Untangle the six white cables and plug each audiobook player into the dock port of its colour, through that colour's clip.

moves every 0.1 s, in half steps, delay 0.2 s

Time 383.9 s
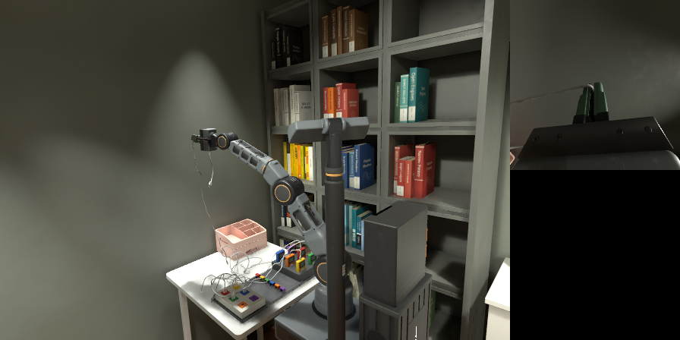C510 R426520586419495558504400497003e524569516

R494504499
R497502501
hold
hold
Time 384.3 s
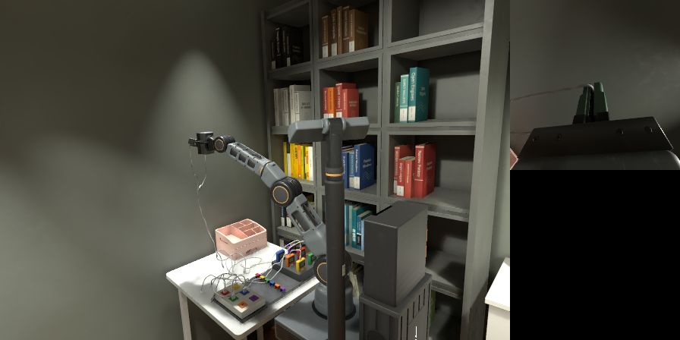C510 R423523586418497557503400498003e523570517

hold
hold
hold
hold
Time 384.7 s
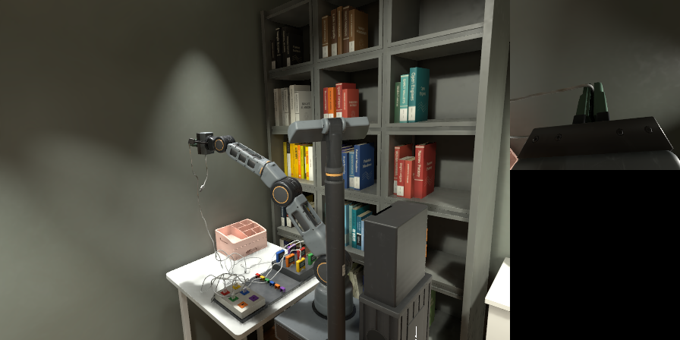C510 R423523586418497557503400498003e522570517

hold
hold
hold
hold
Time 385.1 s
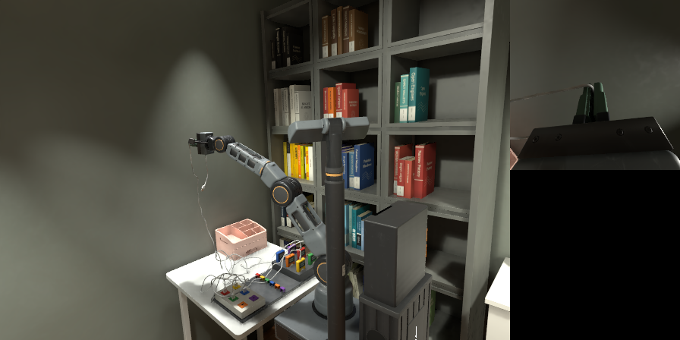C510 R423523586418497557503400498003e522570517

hold
hold
hold
hold
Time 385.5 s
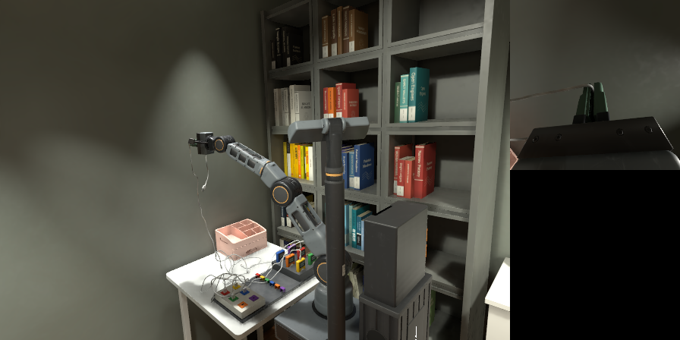C510 R423523586418497557503400498003e522570517

hold
hold
R483528494493498490500
R467556491486496483500
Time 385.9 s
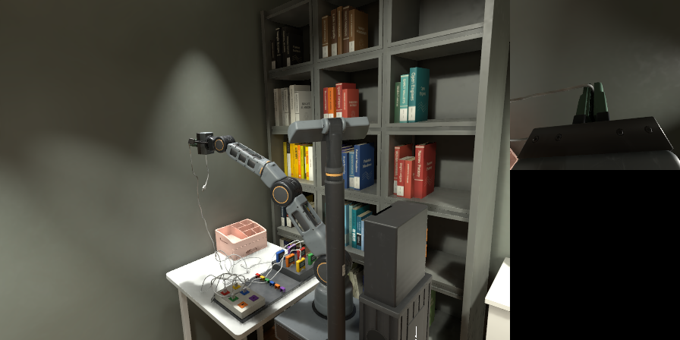C510 R423523586418497557503400498003e522570517

R457570489484494477500
R462570491484494477500
R471570495485496480500
R477574502487498481500
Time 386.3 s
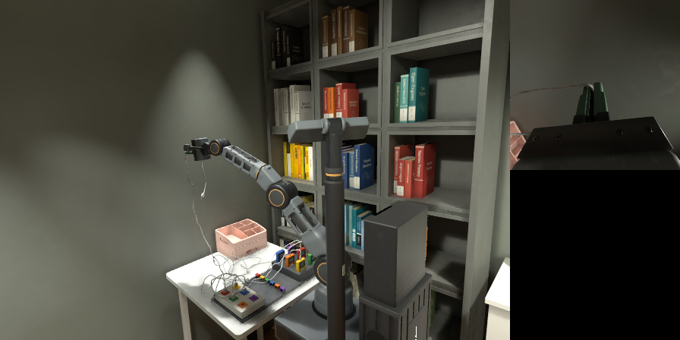C510 R416534584417512554490401507003e519573518

R485576508489500482500
R490578513489500482500
R493576521491502487500
R495574526492502488500
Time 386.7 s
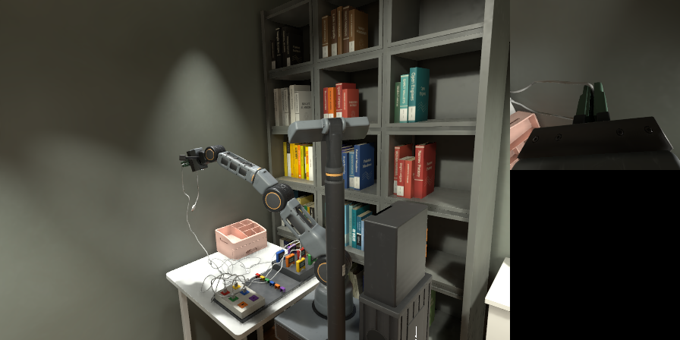C510 R412550585419528552476404515003e515576519

R494570532492504490500
R495570535492504490500
R499568539493506490500
R508566539492506488500
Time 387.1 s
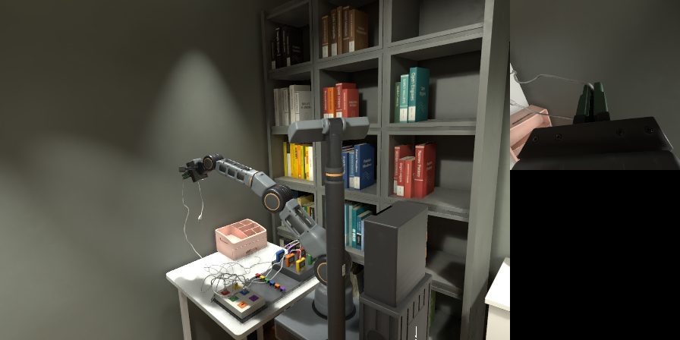C510 R410565591423538551469408522003e514578521

R513564539492506488500
R515566540492506488500
R514566535491506487500
R514570531487506485500
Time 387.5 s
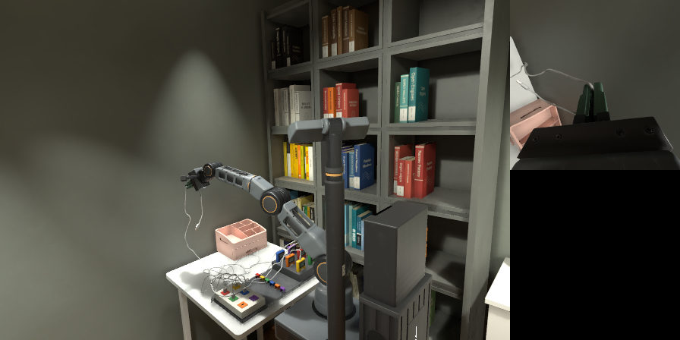C510 R412579599429547552462412528003e513581525

R513572524485506484500
R512576517486504483500
R508578506487502481500
R504578500486500483500
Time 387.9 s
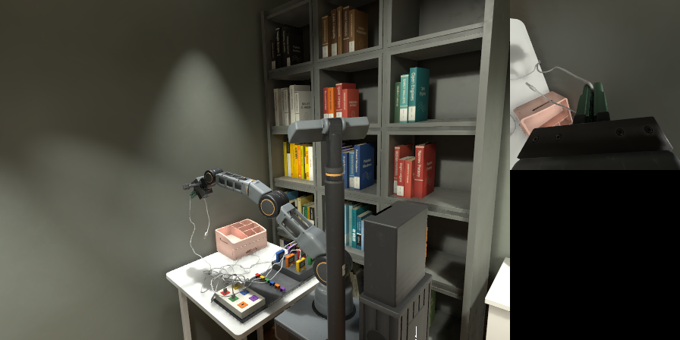C510 R415593605436559550454419537003e511585529

R503576495486498483500
R501572489486498483500
R499560488487498485500
R498544490492500490500
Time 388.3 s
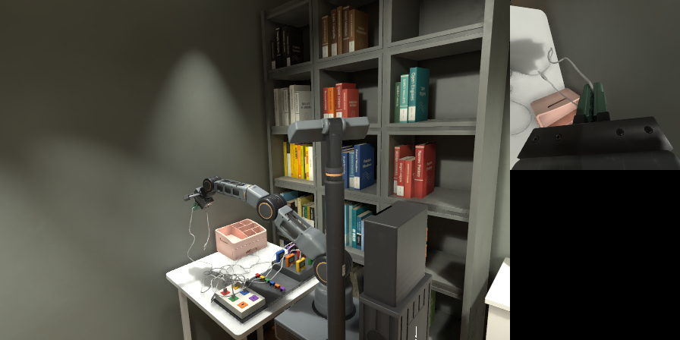C510 R415610605445571543444430544003e509590531

R500526496496500494500
hold
R500502500
hold
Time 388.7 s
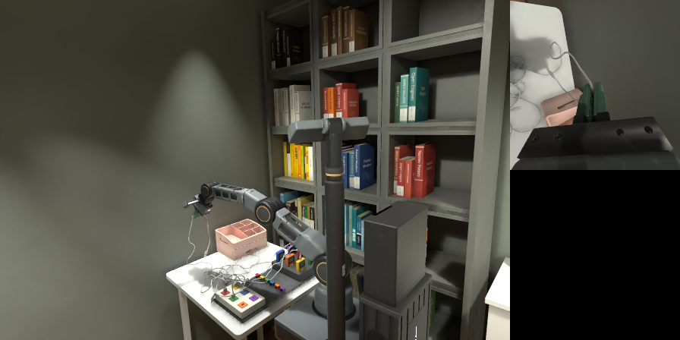C510 R415618603450577539439436547003e507593532

hold
hold
hold
hold
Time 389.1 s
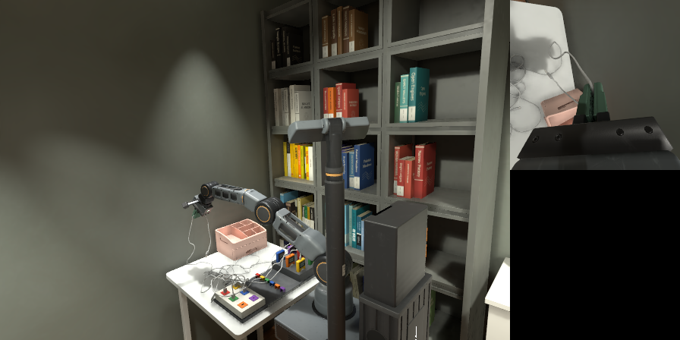C510 R415618603450577539439436547003e506593532

hold
hold
hold
R507526508481526507500
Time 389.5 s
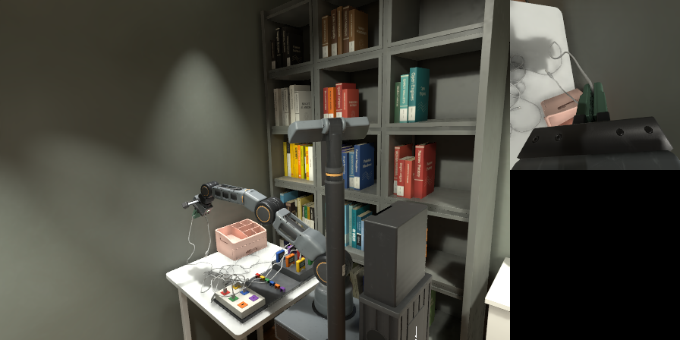C510 R415618603450577539439436547003e506593532

R512554512464552512500
R513570515454566514500
R510566507456566515500
R505564498458564516500
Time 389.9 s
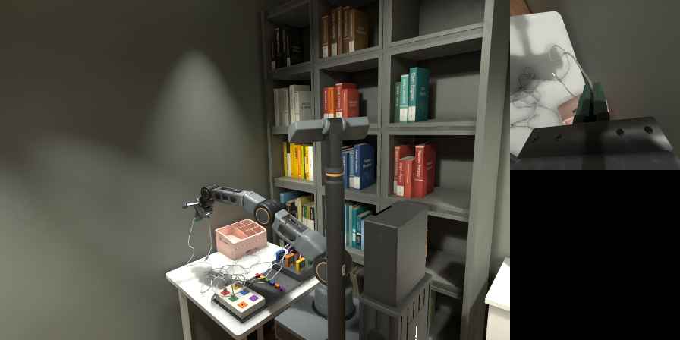C510 R417625605455581537457443570003e506596534

R499562488459564516500
R492558474463564518500
R486556465465564519500
R484552459466562517500
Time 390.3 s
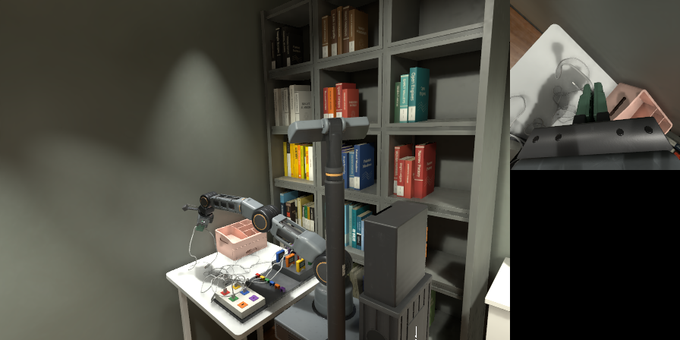C510 R417638604462587531501467594003e503603536

R484554458466560515500
R486552454468558512500
R485548451469558510500
R486550454469558510500
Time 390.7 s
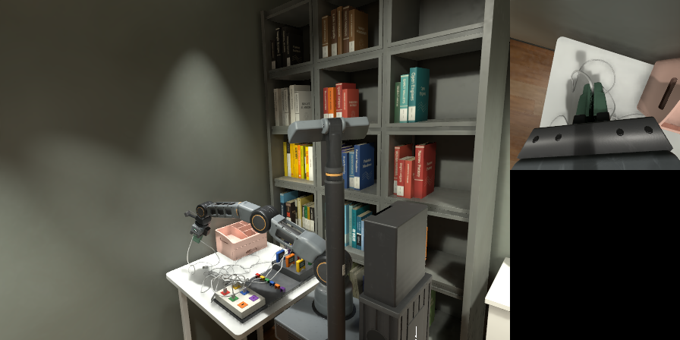C510 R414651594465590526550495587003e501602533

R487550452470558508500
R491550454471560506500
R491550454472562507500
R494552455472564507500
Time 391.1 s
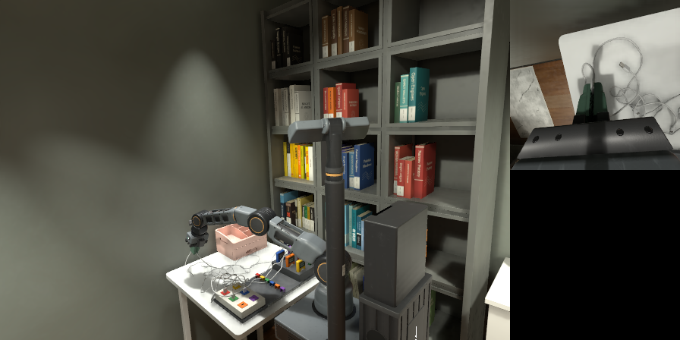C510 R411660585469593520577512562003e499603531

R495550458473564505500
R497548463477558502500
R499544469481550502500
R502538472486544502500
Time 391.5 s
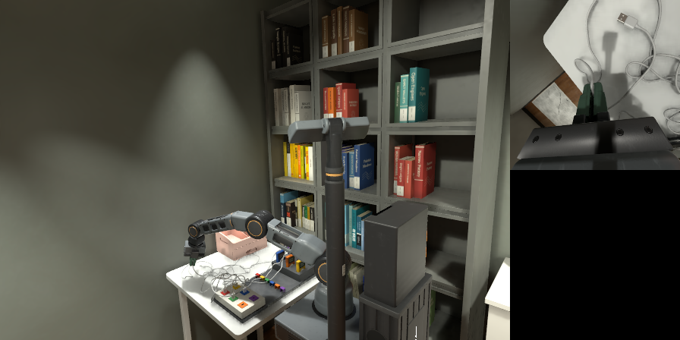C510 R410671576474595515595524519003e496605528

R503538475486542502500
R501534478486540502500
R503534479487540500500
R502534477487542500500
